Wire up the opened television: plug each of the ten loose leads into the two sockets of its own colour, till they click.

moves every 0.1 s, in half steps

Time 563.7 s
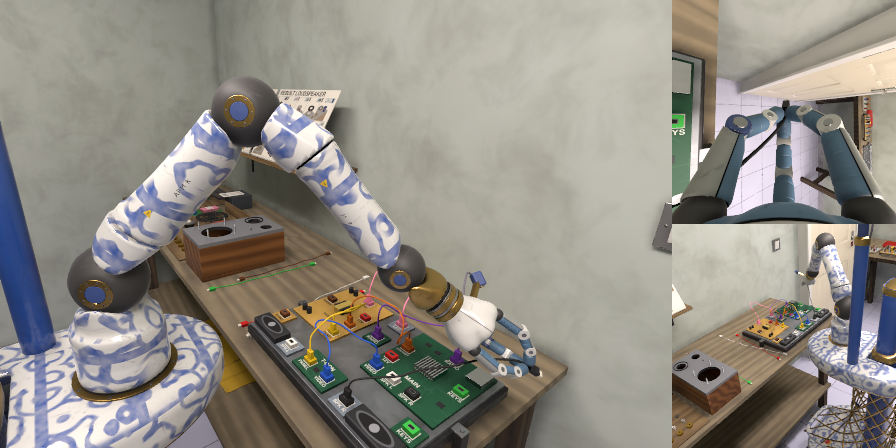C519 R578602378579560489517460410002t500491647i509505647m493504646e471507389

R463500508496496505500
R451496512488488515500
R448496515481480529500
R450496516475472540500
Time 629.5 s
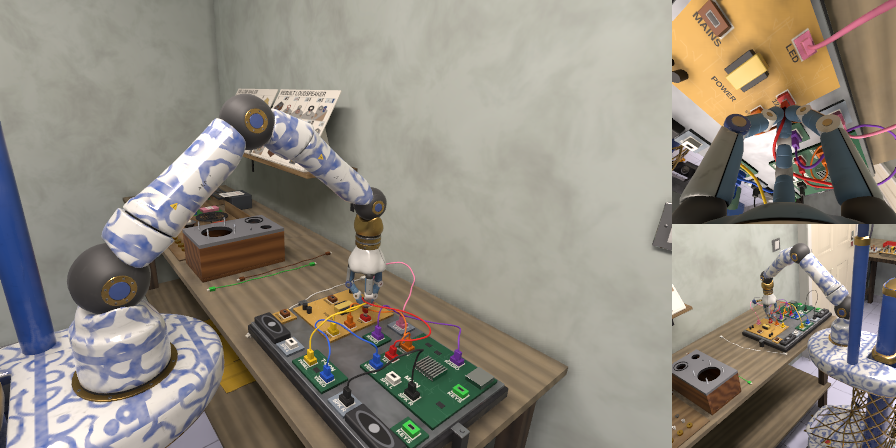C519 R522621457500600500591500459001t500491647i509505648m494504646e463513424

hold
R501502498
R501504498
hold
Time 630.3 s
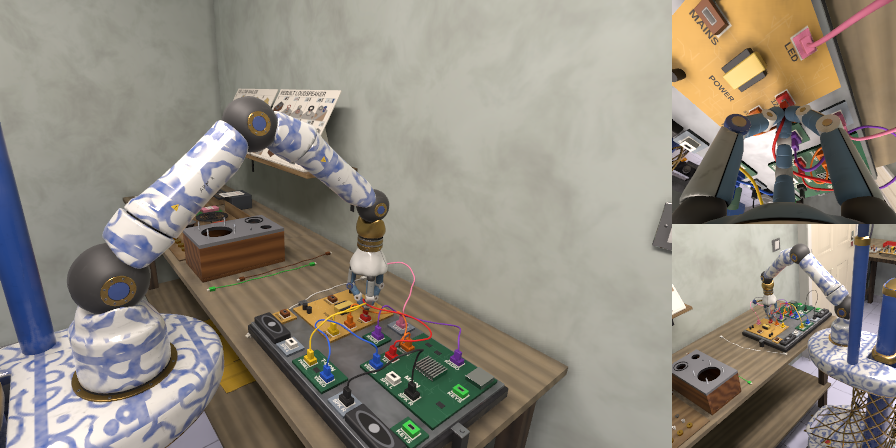C519 R522622456498600500591502459001t500491647i509505647m494504646e464514424

R500504500
hold
R500504500
Rm501499499
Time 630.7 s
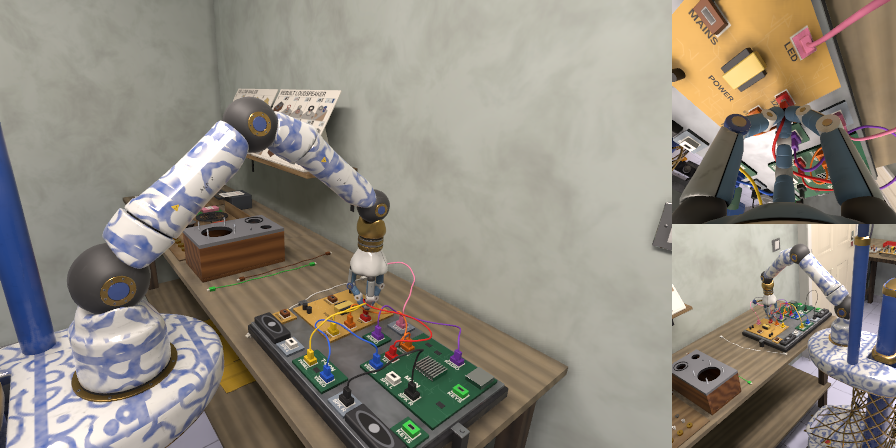C519 R522622456498600500591502459001t500491647i509505647m494504646e464514424

Rm502498499
hold
Rm501499500
hold
R499506502m502499499
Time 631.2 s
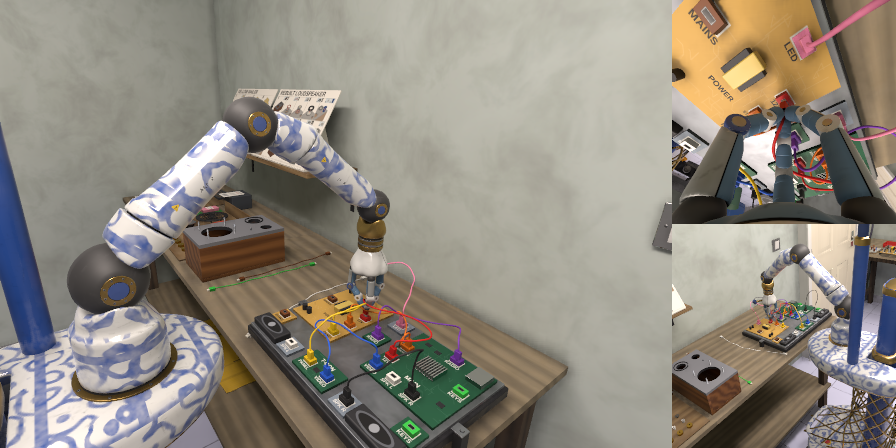C519 R522622456498600500591502459001t500491647i509505647m494503646e464514424

R499508502
R497512501m503499499
R497516501t500502500
R499518502t500503499i498499499m503498499
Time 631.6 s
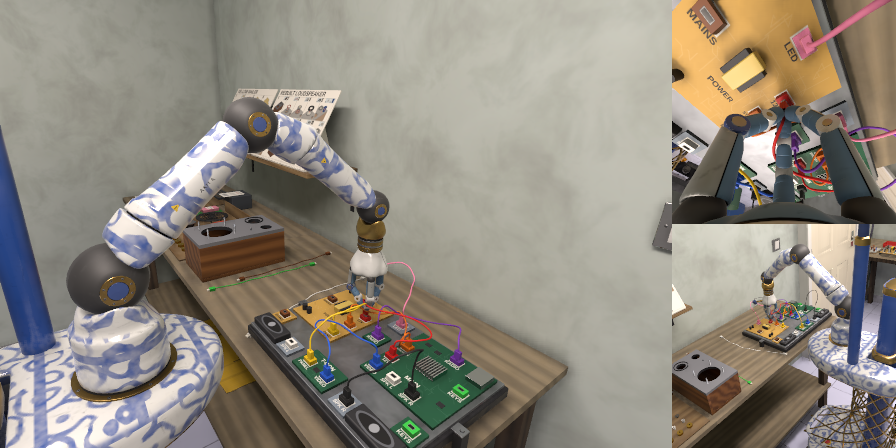C519 R522623456498600500591502459001t500491647i509505647m495503645e464514424

R499522502t500503499i496498498
R499526502t500503499i495497497
R499528502t500504499i493497497
R499524502i492497497m502498500
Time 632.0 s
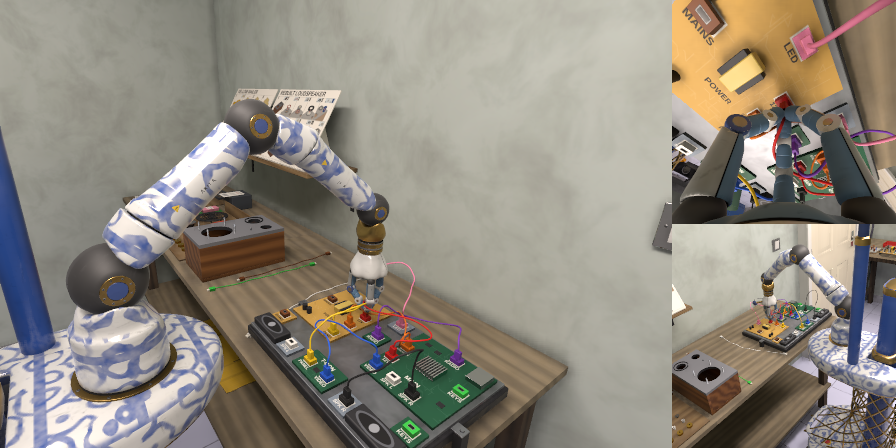C519 R522624456499600501591502459000t500492647i509504647m495503645e465515424

hold
hold
R500516500t500499500i497499499m501499500
R500510500i496499499
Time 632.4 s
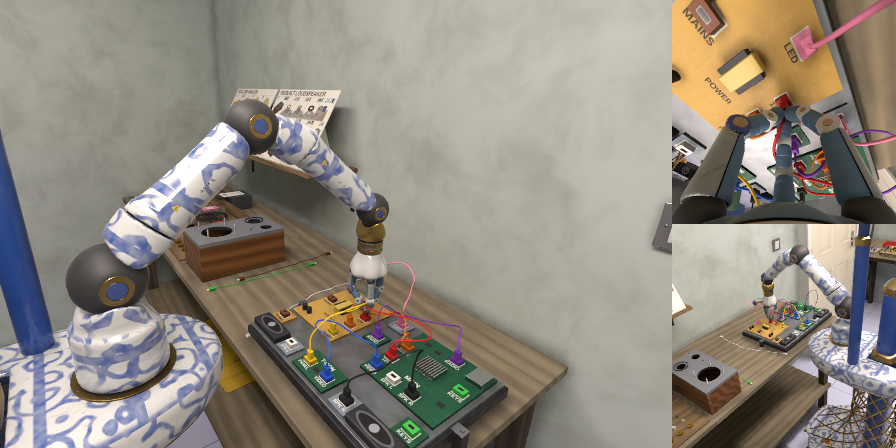C519 R522624456499600501591502459000t500492647i509504647m495503645e465515424

R498504499i494498498
R498498499i493498498
R498496499t500501499i491499497
Rt500502499i493499497
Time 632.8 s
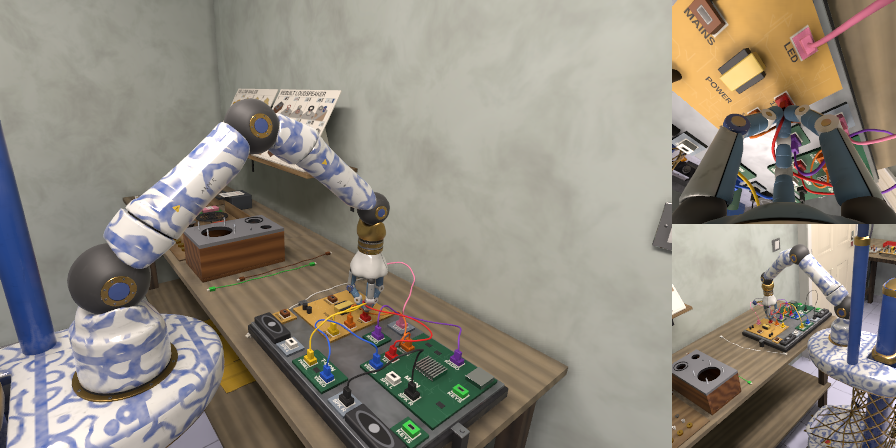C519 R522624456498600500591502459001t500490647i508504648m494503646e465515424

Ri497500498
Ri498500499
R500500500500496500500
R500498500500472500500i498499499
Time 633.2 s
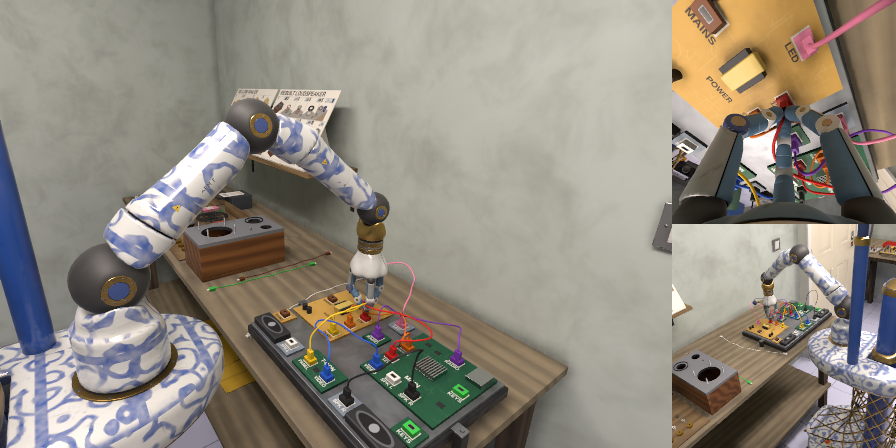C519 R522624456498600500592502460001t500490647i509505648m494503646e465515424

R501496498500446500500
R501496498500436500500
R501494498500434500500
R501496498500432500500
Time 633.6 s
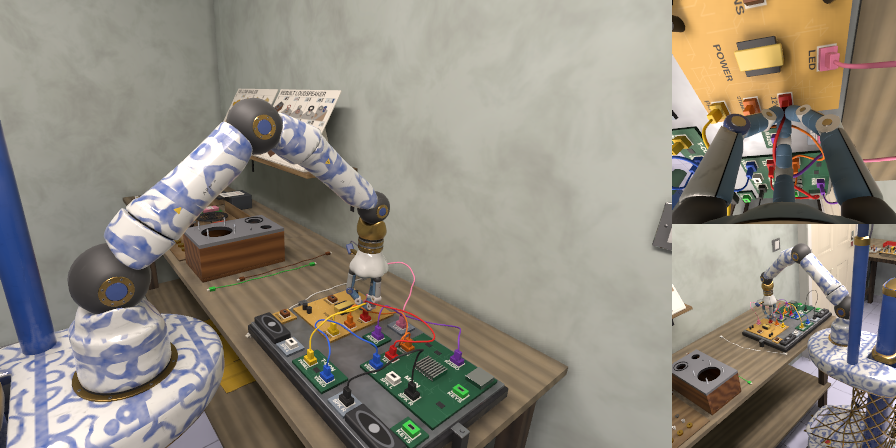C519 R522623456498600499600502504001t500491647i509505648m494503646e466514421

R500498500500434500500
R500498500498434499500
R500498500498438499500e511500481
R501498498500462500500
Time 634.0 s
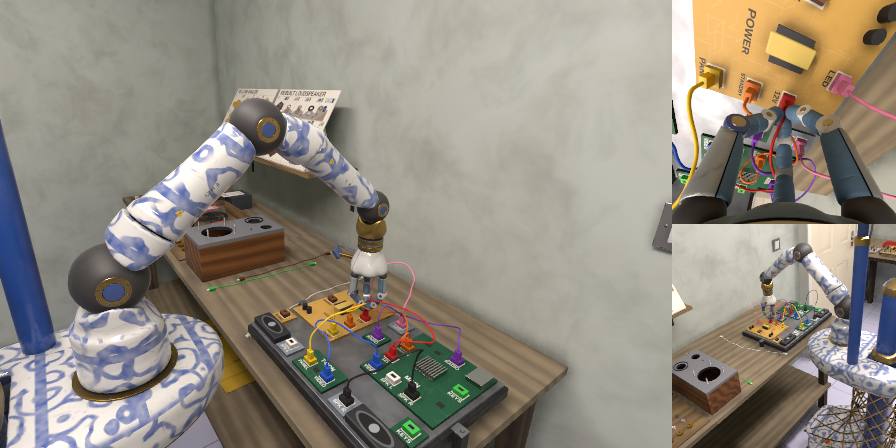C519 R522623456499600498586502552001t500491647i509506648m494504646e469514418

R501498498
hold
hold
hold
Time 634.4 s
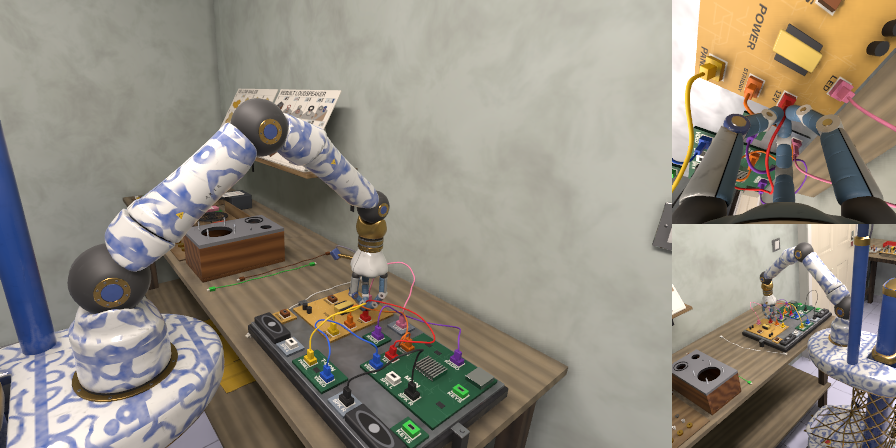C519 R522623456499600498583502556001t500491647i509506648m494504646e469514417

hold
Rt500494499i505503500m495502500
hold
Rt500494499m495503500
Rt500492500i505502499m495503499
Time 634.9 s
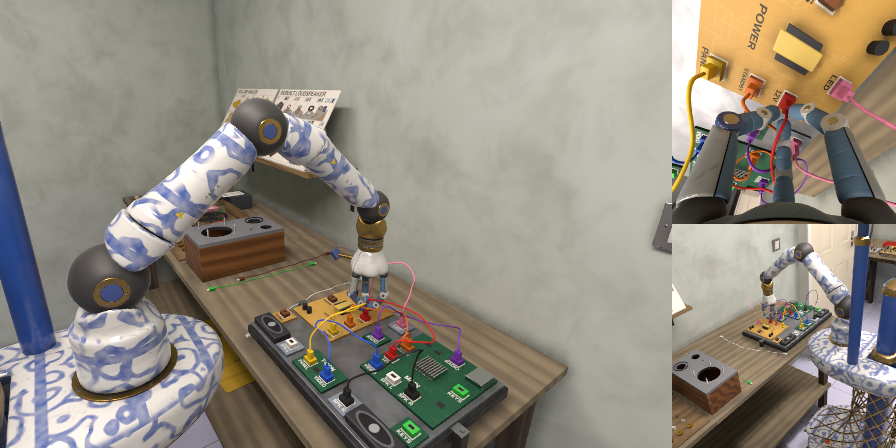C519 R522623456499600498583502556010t500486646i513508648m491505646e469514417

Rt500490501i505502500m495503500
Ri505503499m495503500
Ri505503499m493504501
Rm493504501
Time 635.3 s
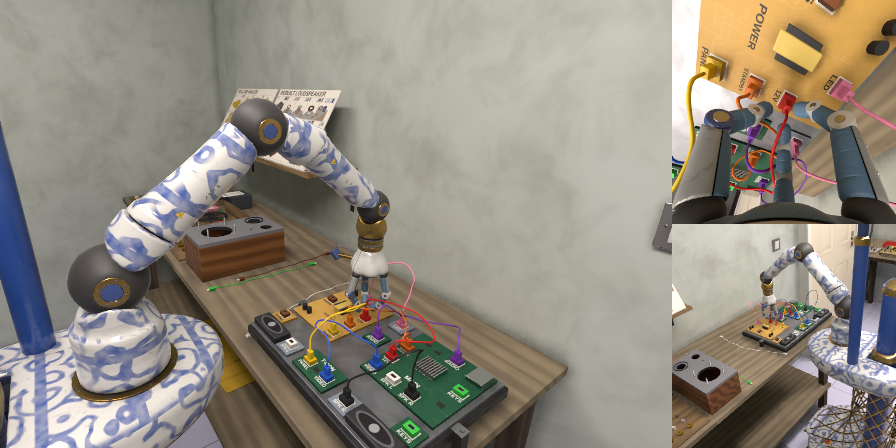C519 R522623456499600498583502556025t500477646i518511647m485509645e469514417

Ri503502500m494504501
hold
hold
R500482500
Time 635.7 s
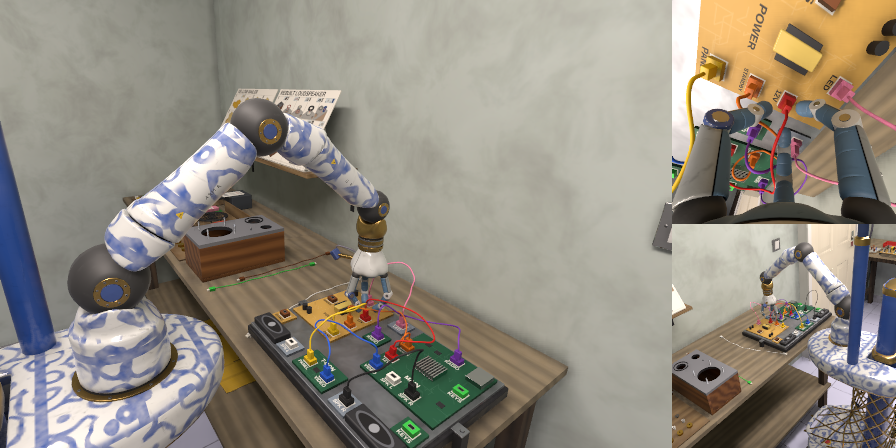C519 R522623456499600498583502556032t500476646i521512647m479512646e469514417

R500462500
R499444497
R501434496
R505426487
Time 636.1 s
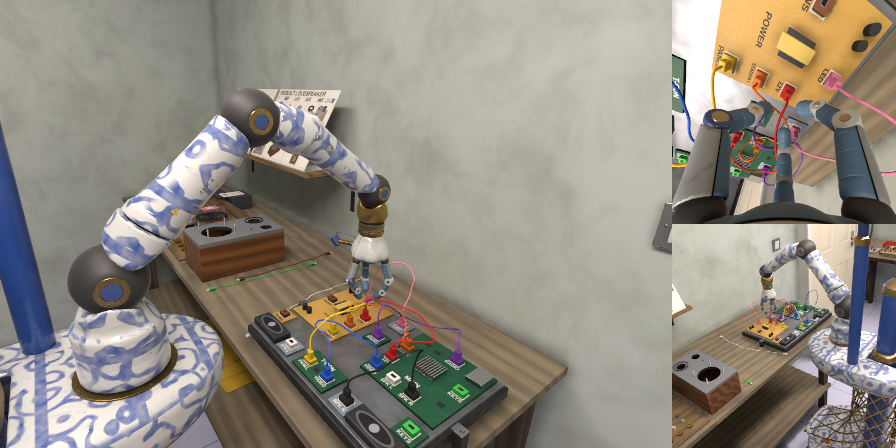C519 R523612456499600498583502556032t500476647i521512647m479513646e466510414

R508426477
R512438468
R513452464
R512466468
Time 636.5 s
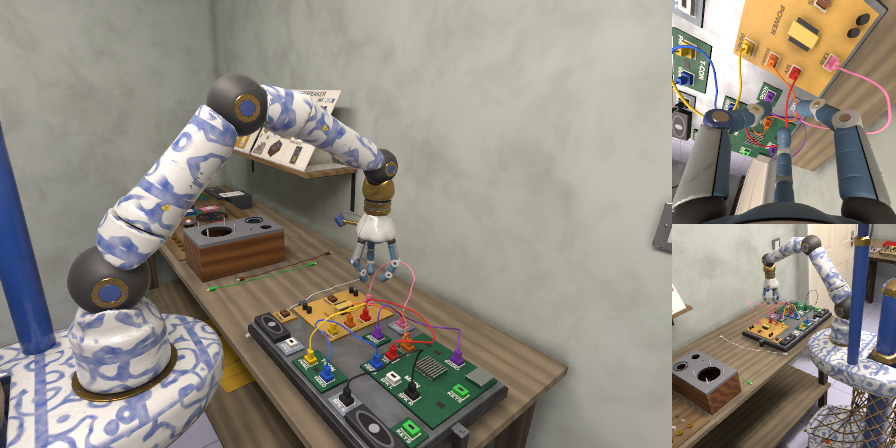C519 R525599450499600499583502556032t500476647i521512647m479513646e462505409

R509476476
R505488487
hold
hold
hold
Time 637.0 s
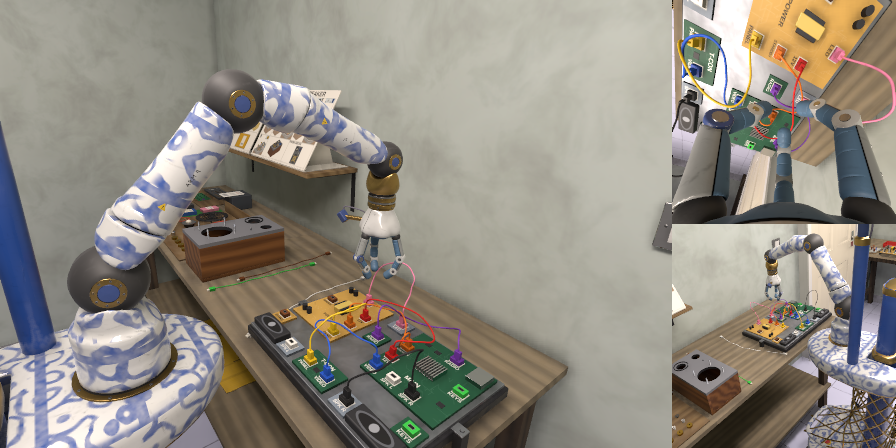C519 R526595446499600498583502556032t500476647i521512647m479513646e462504408

Rt500505500i495497500m505497500
hold
hold
hold
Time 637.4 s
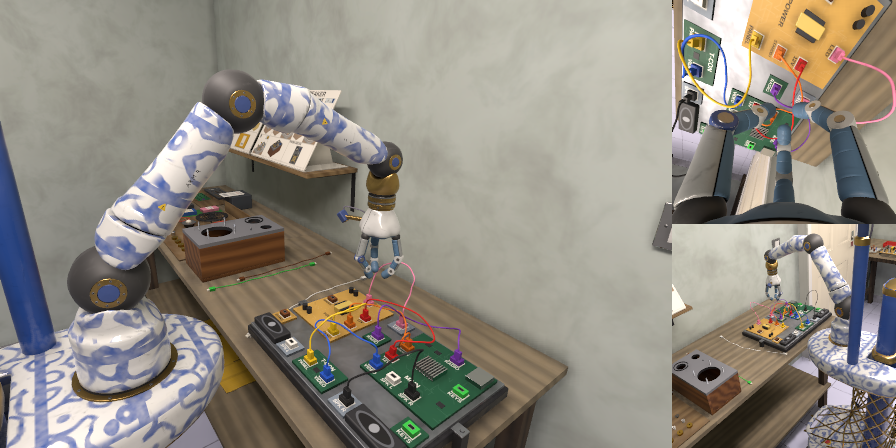C519 R526595446499600498583502556022t500481647i516510647m484510646e462504408

hold
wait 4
R507502481500510500500
R512504462501522498500
R515506452501542498500
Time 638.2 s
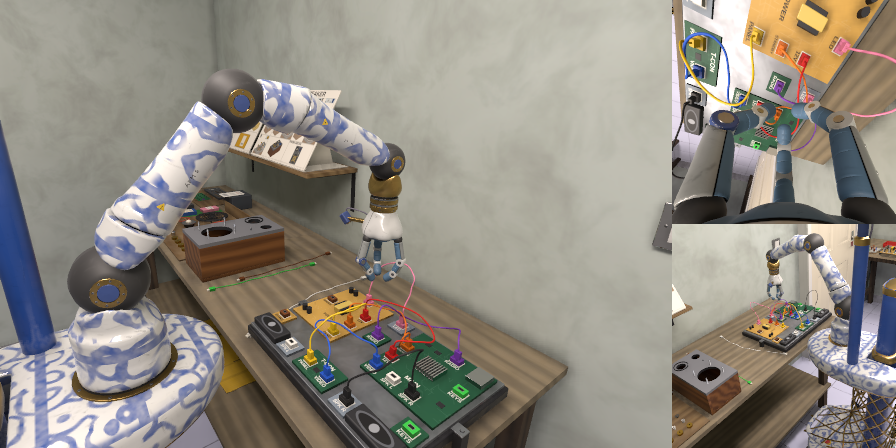C519 R527596442499600499587502549022t500481647i516509647m484510646e462503406

R516506450501558498500
R517508449501566498500
R515508446501570498500
R515510448503568499500
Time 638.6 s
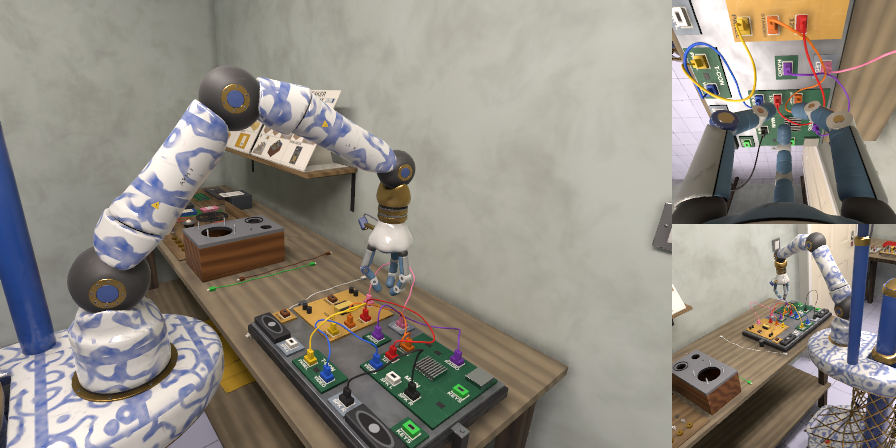C519 R531597432500600499600500509022t500481647i516509647m484510646e461502404

R513518452502564501500
R513532458500552500500
R512548466501538498500
R508560479501520498500
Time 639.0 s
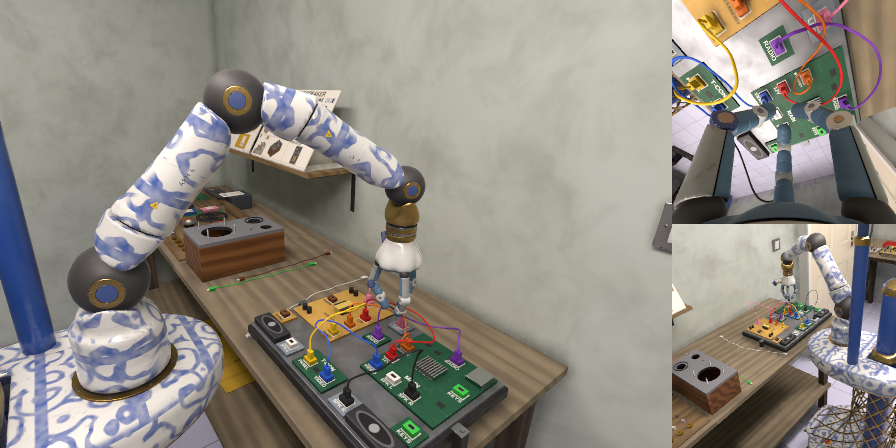C519 R534604422500600501593500463022t500481647i516509647m484510646e464504404

R503562491
R501554498
R500538500
R498520499500500500500
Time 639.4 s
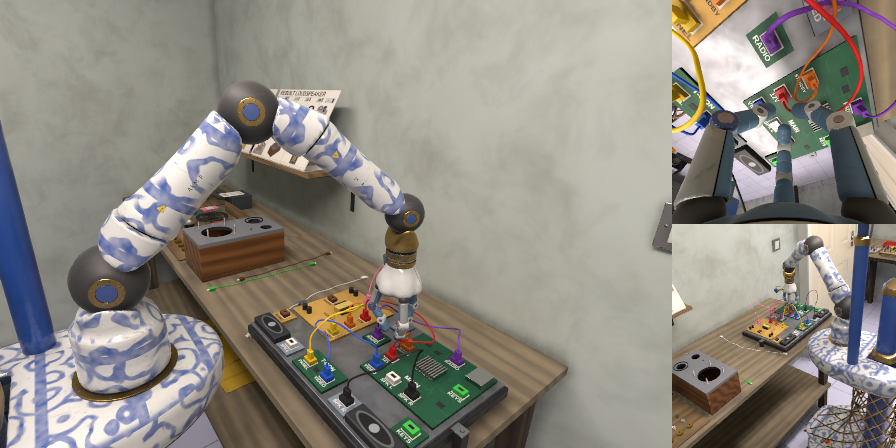C519 R535616420500600500592500460022t500481647i516509647m484510646e468508405

hold
hold
hold
R501514503
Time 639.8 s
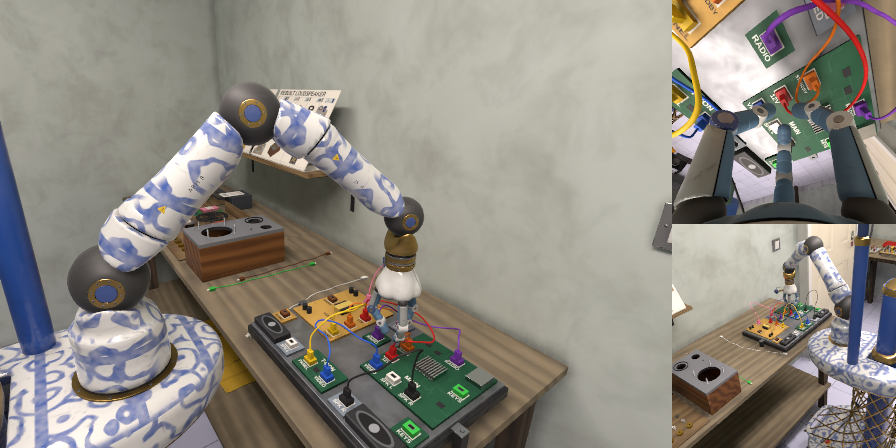C519 R534617420500600500592500460022t500481647i516509647m484510646e469508405

R501526503
R501528503
R500520500
R500510500
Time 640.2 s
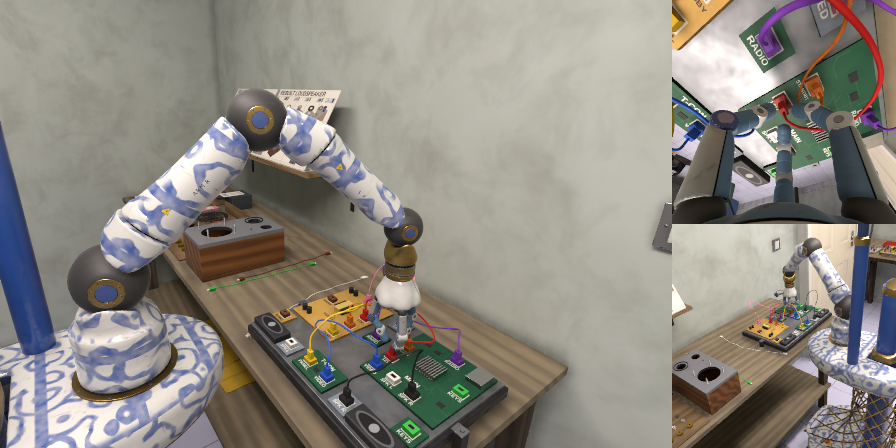C519 R535622421500600500592500460022t500481647i516509647m484510646e471511406

hold
R500500500
hold
Rt500508500i495497500m505497500
hold
Rt500506500i495497500
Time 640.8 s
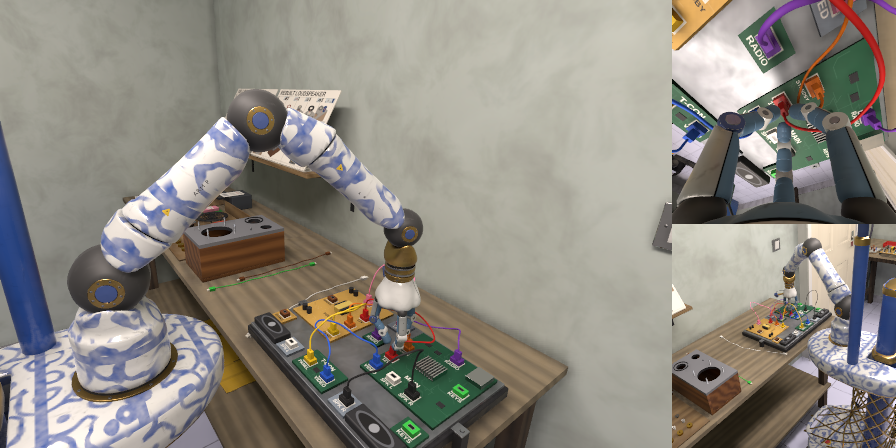C519 R535623421500600500592500460012t500487647i513507647m488508647e471511406

Ri494496499m505497500
Ri493496498m506496499
Rm506496499
hold
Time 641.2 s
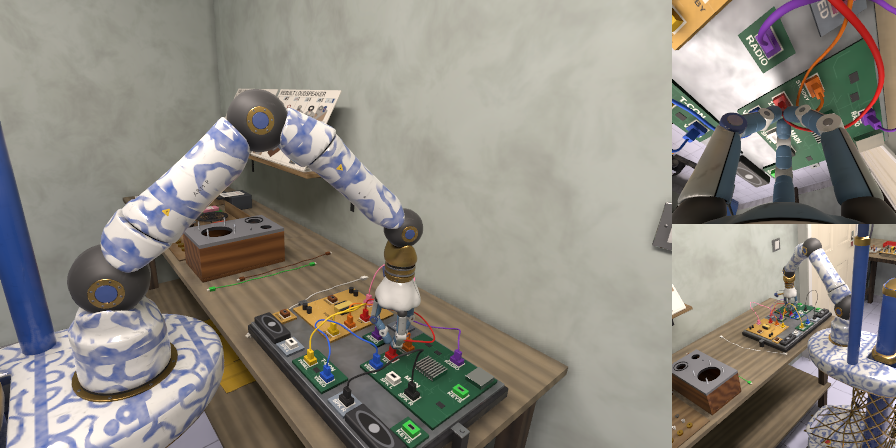C519 R535623421500600500592500460004t500488647i508504646m491505647e471511406

hold
Ri497500499
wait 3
R500502500
R500504500
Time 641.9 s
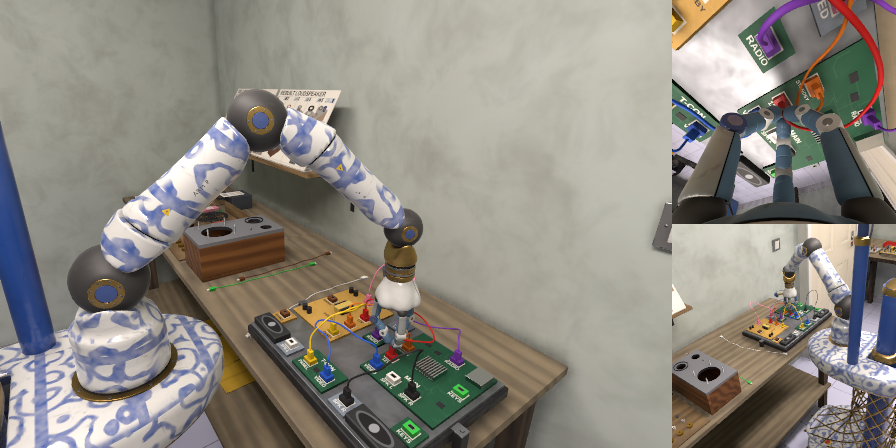C519 R535623421500600500592500460003t500488647i508503646m492504647e471511406

R500506500
R500510500
R500512500
R499512502
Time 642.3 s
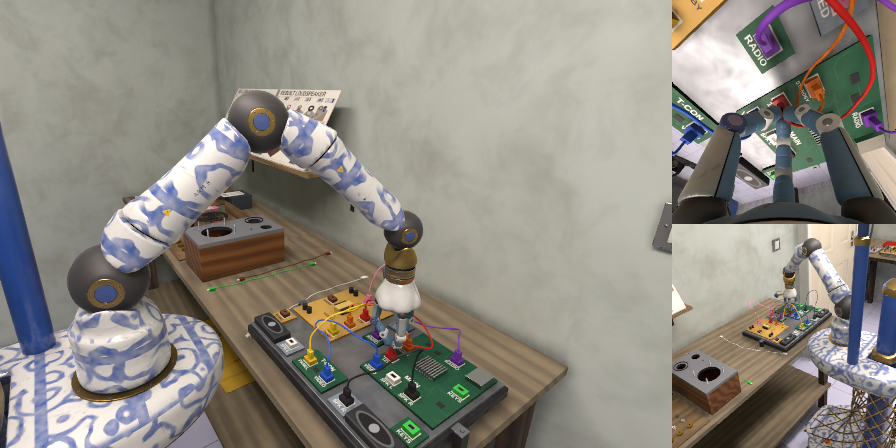C519 R535624421500600500592500460002t500488647i508503646m493503646e472511406

R497514501m503500499
R497520501m505500499
R497526501m506500498
R497526501m507500499
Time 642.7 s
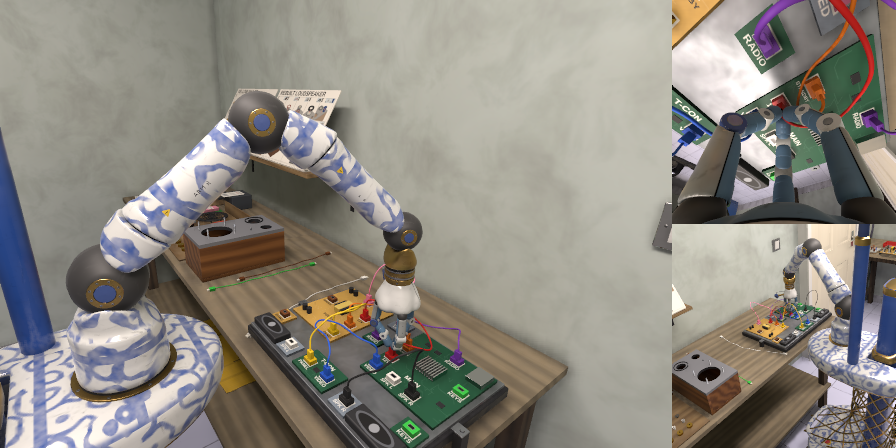C519 R535624421501600500592499460002t500488646i508502645m493503645e472512406

Rm508500499
R499526502m509501500
hold
Rt500500501m509503500
Rm507504500
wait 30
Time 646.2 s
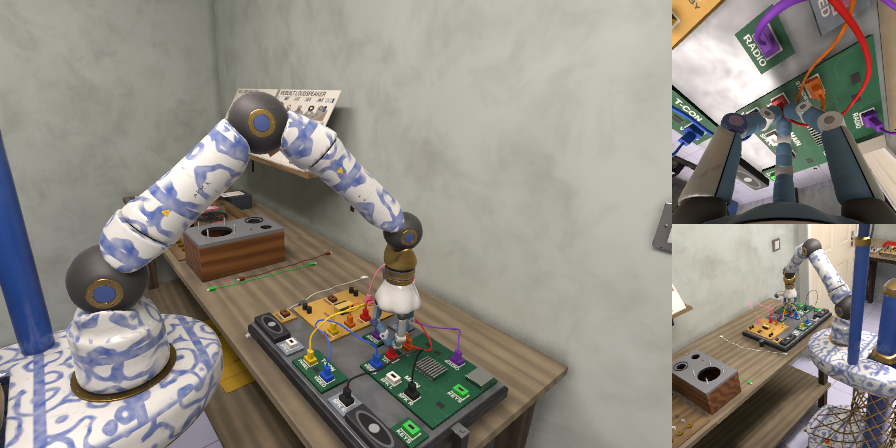C519 R535624421501600500592500460001t500489647i511502646m497502645e472512406

hold
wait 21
R497520501m498501500
R497512501t500499499m495503500
R499506502
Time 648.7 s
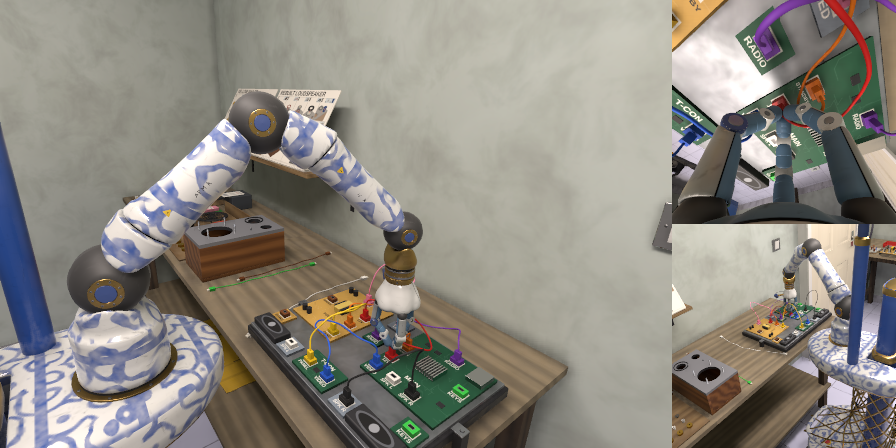C519 R535624421500600500592500460002t500488646i509503645m494503645e472512406

R498498499m495503500
R499496497m498502501
Rm502500500
Rt500501501m504498500
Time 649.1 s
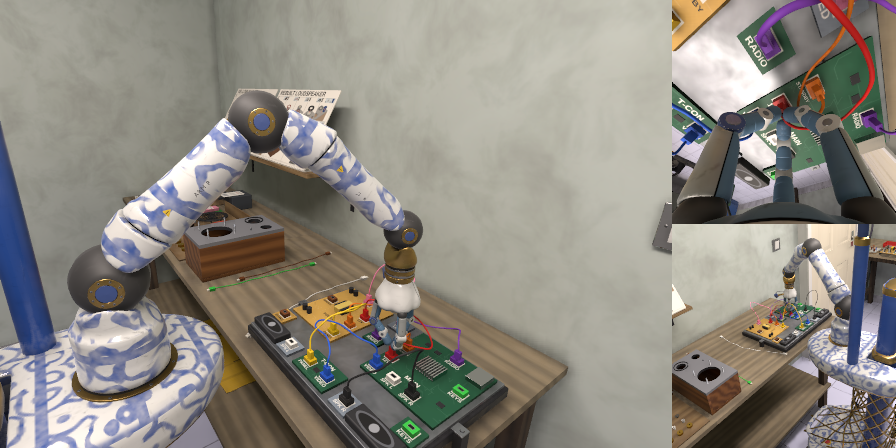C519 R535624421500600500592500460004t500488646i507503646m491505646e471511406

hold
hold
Rt500493500i504504500m495503500
Rt500494499m495503500
Rt500493500i504504500
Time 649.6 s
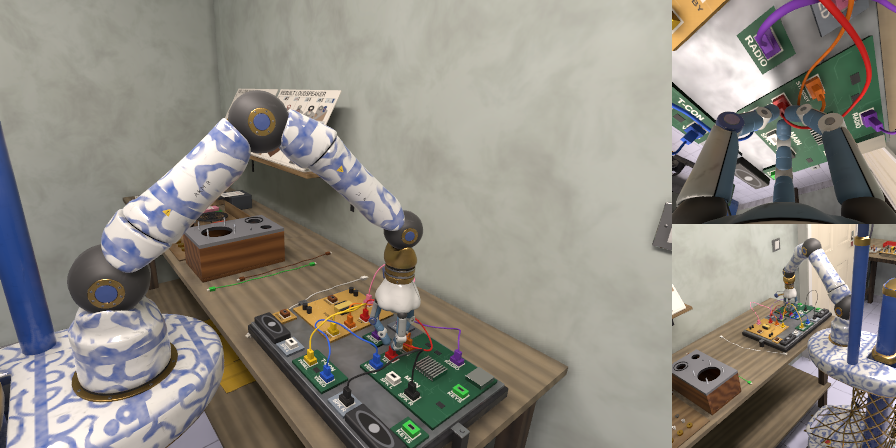C519 R535624421500600500592500460010t500484647i510505646m490506646e471511406

Rt500495500i505504500m495503500
Ri506504500m494503500
Ri506504501m495503501
hold
